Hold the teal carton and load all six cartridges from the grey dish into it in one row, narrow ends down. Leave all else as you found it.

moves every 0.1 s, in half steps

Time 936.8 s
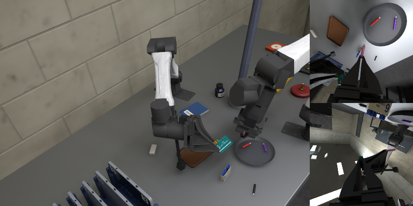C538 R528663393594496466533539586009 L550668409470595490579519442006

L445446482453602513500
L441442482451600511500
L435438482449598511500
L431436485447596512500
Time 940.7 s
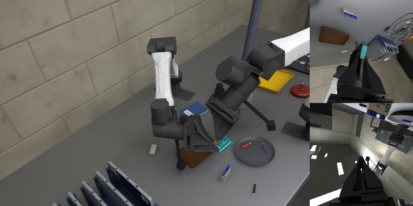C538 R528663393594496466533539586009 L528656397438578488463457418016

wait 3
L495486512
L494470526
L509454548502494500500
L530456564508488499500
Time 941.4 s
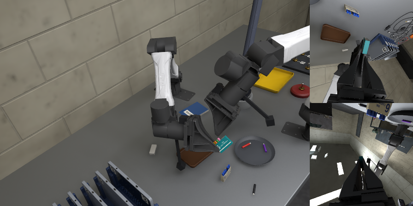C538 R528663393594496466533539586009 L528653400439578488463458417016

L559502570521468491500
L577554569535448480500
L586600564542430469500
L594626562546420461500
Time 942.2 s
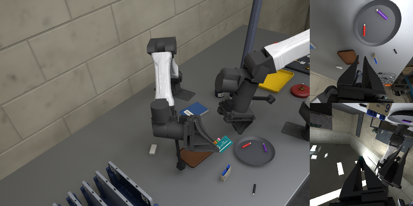C538 R528663393594496466533539586009 L553678421473596489527496404016

L535584518507468486500
L519566509
L508544503
L506526500500498498500
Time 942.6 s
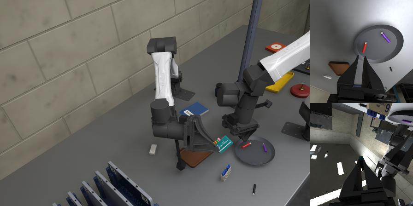C538 R528663393594496466533539586009 L557690423480597489539498408016

hold
hold
hold
L501518492500498498500
L501528486500496498500
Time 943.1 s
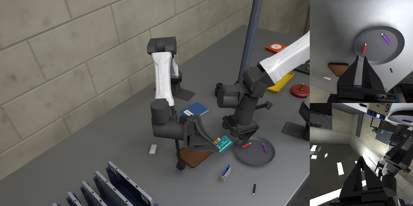C538 R528663393594496466533539586009 L557691423480597489540498408016

L501532486
L501532490
L502526494
L502522496
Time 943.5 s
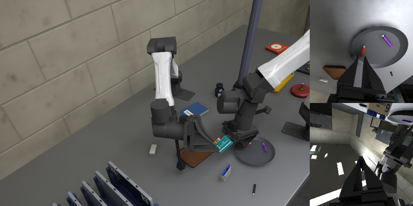C538 R528663393594496466533539586009 L557695421481597489541498409016

hold
hold
hold
L504508498502500500496
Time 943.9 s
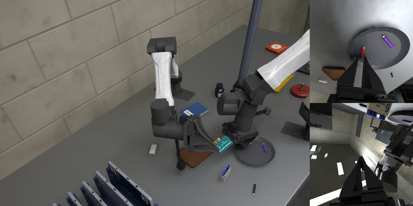C538 R528663393594496466533539586009 L557696421480597489541498409016

hold
L504508500500500498497
hold
L502506500500500500497
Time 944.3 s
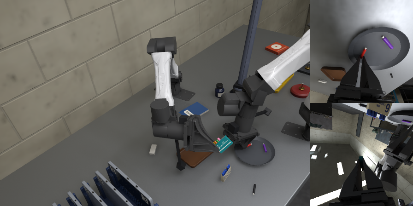C538 R528663393594496466533539586009 L557696421481597489541498409006

hold
hold
hold
hold
L502504500500502498506
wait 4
L500474498500500502500
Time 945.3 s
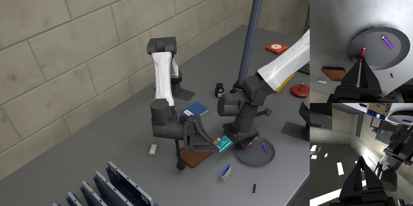C538 R528663393594496466533540586009 L557697421480597489541498409006

L492444495500504506500
L467410486499522518500
L438388476498542534500
L416378465493560549500
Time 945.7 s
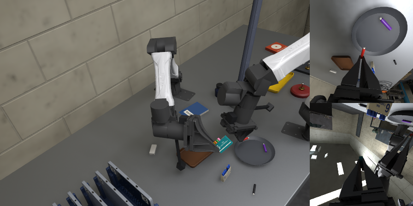C538 R528663393594496466533540586009 L551683419468595492527501404006

L407372460486570557500
L409370456476572560500
L415364453468572562500
L425364455462566561500
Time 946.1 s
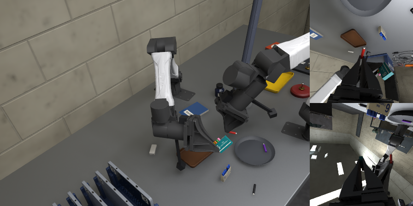C538 R528663393594496466533540586009 L537663412439579501486491401006

L433370456460558557500
L441380462459548551500
L448400465461540545500
L454450471472528530500
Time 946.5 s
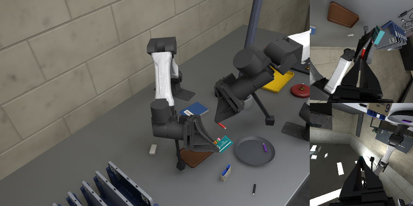C538 R528663393594496466533540586009 L528647406421561506466464413006

L460498475483518517500
L479514479
L499518482496504506500
L509514487
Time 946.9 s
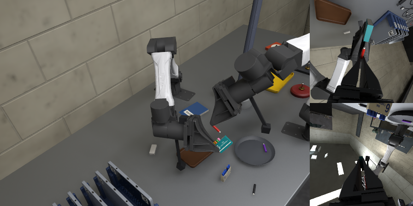C538 R528663393594496466533540586009 L524648402418556506464457417006

hold
hold
hold
L502500496498500504500
L503504492
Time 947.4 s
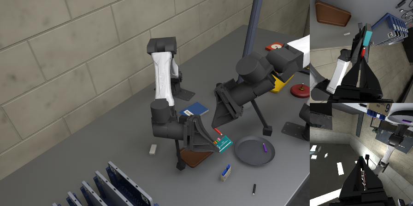C538 R528663393594496466533540586009 L525649401418556506464457417006

L505508490498500504500
L509510489
L511512489
L513512487
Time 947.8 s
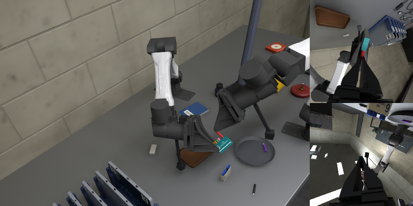C538 R528663393594496466533540586009 L527651400417556506465456417006

L511510489
hold
hold
hold
L504510494504502498500
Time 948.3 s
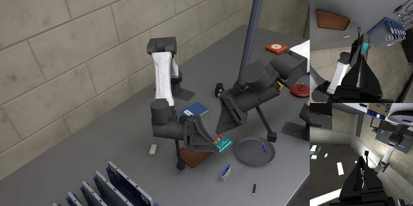C538 R528663393594496466533540586009 L528652399417556506465457417006

L505522488508504493500
L505524488
hold
hold
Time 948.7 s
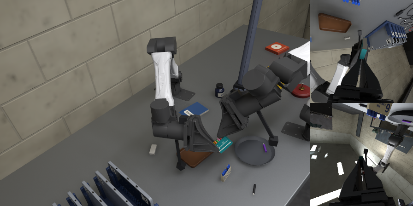C538 R528663393594496466533540586009 L528655397419558508463460416006

hold
L500502498502500498510
hold
hold
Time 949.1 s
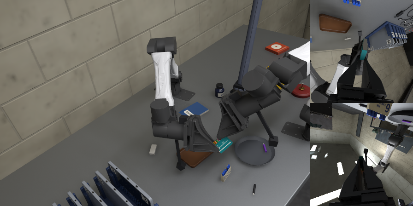C538 R528663393594496466533540586009 L528656397419558508463461416016

hold
L500498498
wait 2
L497476512500500502500
L498456528
L513448545504492500500
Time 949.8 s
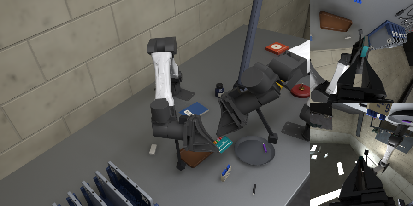C538 R528663393594496466533540586009 L528654399419558509463461416016

L532458558512484495500
L556498552529466480500
L571538537544446467500
L580572527553430456500
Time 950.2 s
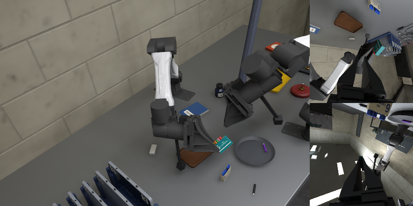C538 R528663393594496466533540586009 L537654407426567503479481404016

L584588527555420452500
L588590524553414450500
L589580518549410453500
L585572516543406453500
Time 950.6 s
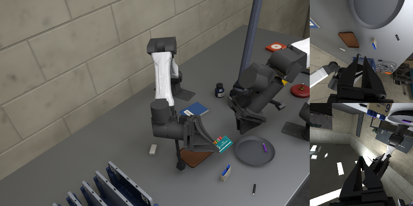C538 R528663393594496466533540586009 L549666410444583495521509403016

L583566517537404453500
L581562515529402454500
L579556513523400456500
L579554511515400459500
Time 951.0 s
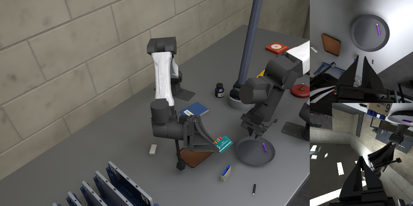C538 R528663393594496466533540586009 L563677413475596488577512438016

L577552509509404461500
L571552507504416466500
L558554504498430470500
L538554501497454480500
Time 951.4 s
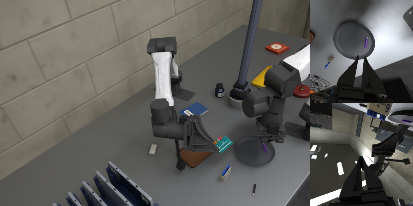C538 R528663393594496466533540586009 L572684414497599484597499476016

L520552499497476490500
L508538499
L504524498
hold
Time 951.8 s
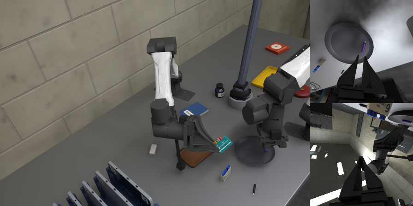C538 R528663393594496466533540586009 L574690415502599483599496486016

hold
hold
L506518504502496498500
L509530507504494498500
L509536509
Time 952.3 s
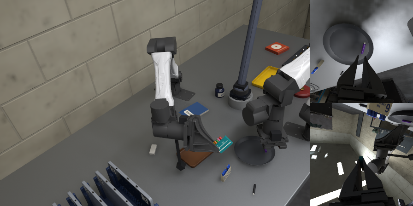C538 R528663393594496466533540586009 L575692415502599484599495487016

L506534506
L502528504
L502522504500500500500
L502514504
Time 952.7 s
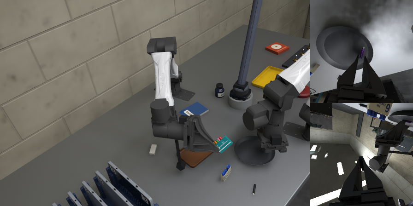C538 R528663393594496466533540586009 L575696416503599484599495487016

L502510504502500498500
hold
L500506504502500498496
hold
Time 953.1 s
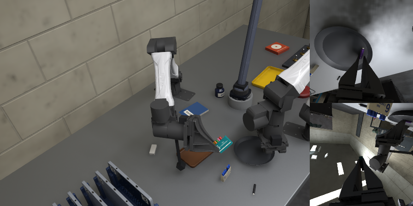C538 R528663393594496466533540586009 L575697416503599484599495487012

L500506502500500498497
hold
L500506502502500498497
hold
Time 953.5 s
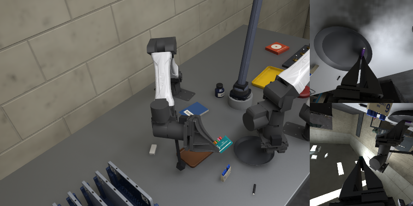C538 R528663393594496466533540586009 L575697416503599484599495487006

hold
hold
hold
L500506504500500500506
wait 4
L496474502500504500500
L488444501500512504500
L462420497499538514500
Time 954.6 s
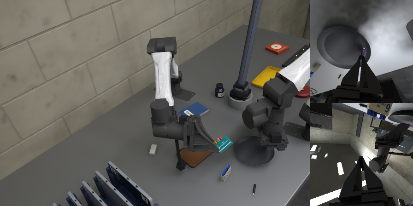C538 R528663393594496466533540586009 L575692416503599485598495484006

L431412490498566528500
L417420487496588532500
L417428487494598530500
L417432483486600533500
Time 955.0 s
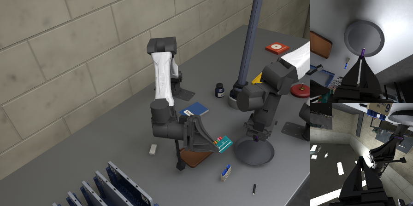C538 R528663393594496466533540586009 L563680414479597487578509439006

L412430480480602535500
L408426474472600538500
L406422472466598538500
L402416474460598539500
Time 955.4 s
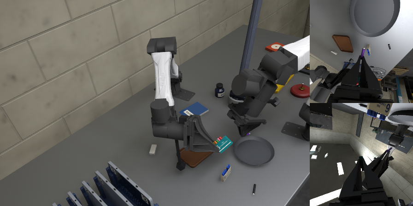C538 R528663393594496466533540586009 L551670410457590492537509407006

L402412478456594539500
L403410480454588539500
L409412482452580539500
L415416486454570537500
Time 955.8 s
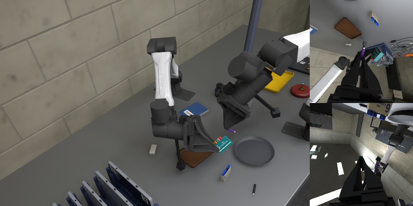C538 R528663393594496466533540586009 L534654406434575499481482403006

L423428489458560533500
L435460490468544524500
L447490491477530518500
L473502486487516513500
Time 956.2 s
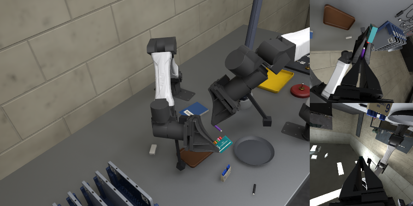C538 R528663393594496466533540586009 L525648404426567503463463415006

L495504482493506511500
L509508485
hold
hold
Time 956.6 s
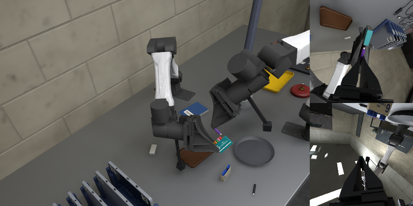C538 R528663393594496466533540586009 L525649402424565503463460416006

hold
L504498494494500504500
L507500488492498507500
L511502487494500506500
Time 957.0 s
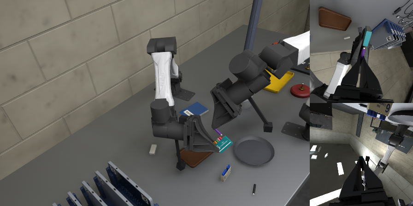C538 R528663393594496466533540586009 L526650401423563502463458417006

L511506489
L513510487
L513512487
L509508489
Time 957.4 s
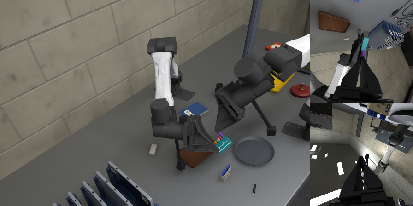C538 R528663393594496465533540586009 L528651399422563502464457417006

hold
L504500496
hold
hold
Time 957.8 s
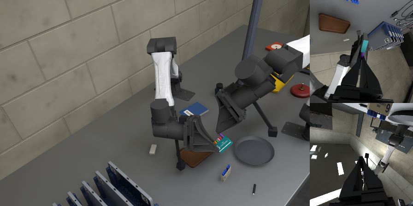C538 R528663393594496465533540586009 L528652399422563501464457417006

L506502496
L511506491
L513506491
L511506491
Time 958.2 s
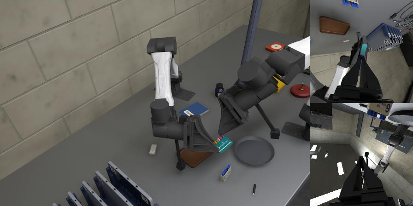C538 R528663393594496465533540586009 L530653398422563501464457417006

hold
L504500496
hold
hold
L502498498498500504510
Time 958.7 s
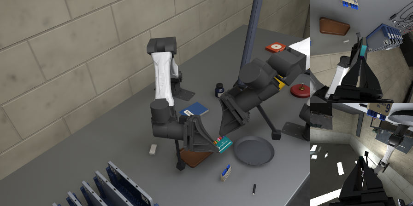C538 R528663393594496465533540586009 L530654397422563501464457417006

hold
hold
hold
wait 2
L495484514500500500500
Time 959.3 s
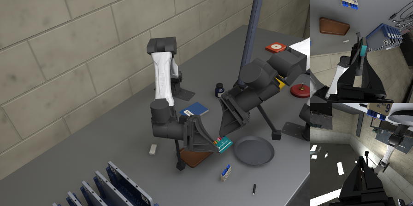C538 R528663393594496465533540586009 L530654397422562501464457418016

L494466528
L507436544496496506500
R502500500500500500500 L525406548493494516500
R527490508512504497500 L548386527490490527500
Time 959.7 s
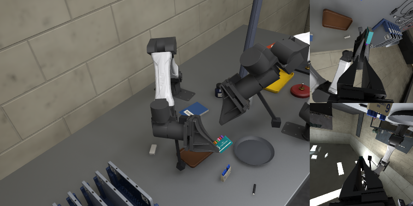C538 R529663393594496466533540586009 L531647403421561500466455417016

R551480521526510494500 L560382498488486533500
R583470539542516493500 L559396490488486533500
R602466551548520495500 L555414488490488527524
R601476568552524499500 L548436491493490520500
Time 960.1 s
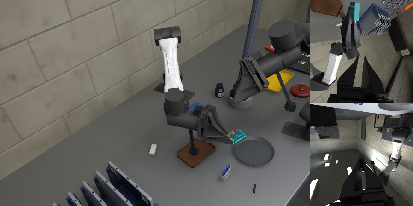C538 R542660399590502457542518589009 L541628403410543490482444419027

R591494580554526504500 L538452494495490514500
R573514597555526510500 L526468494
R559526610553526515500 L518482495498496504500
R540536620549524521500
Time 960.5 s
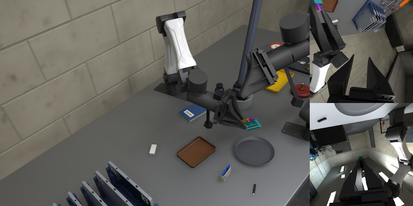C538 R555661415582522448555495584009 L545624402409539487487442420040

R526542625546522525500
R508546624540520527500
R496550625536520530500
R484552625532518532500
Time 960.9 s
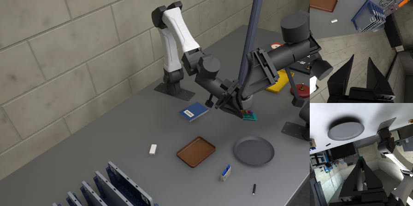C538 R556669435571546447565486575009 L545624402409539487487442420040

R474554624528516534500
R464556619524514536500
R457558611522512537500
R452554599518510535500
